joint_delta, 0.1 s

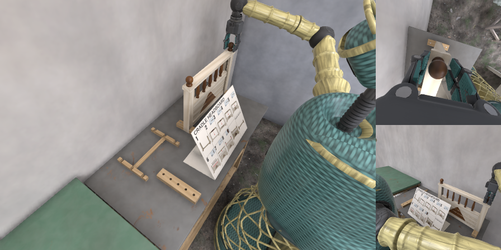R joints 114 69 84 99 101 105 -62, 688 -482 357, 0 0 -100, -100 -6 0, 48. Torso joints 555. Base. Camera 163 591 919, 42 -53 -74, -78 -63 2

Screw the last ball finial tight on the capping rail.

R494501508501498501241500 B500500500
